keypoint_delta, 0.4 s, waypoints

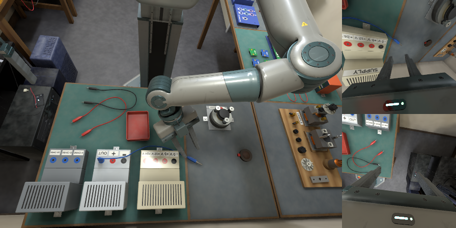R -436 490 329, 0 100 0, -100 0 -1, 128. L 150 585 149, 47 80 -36, 82 -26 50, 44. Base. Camera 722, 13 89 43, 99 -14 0

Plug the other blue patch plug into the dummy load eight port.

R500500500500500500500500500 L530586486495513547543481496 B500500500
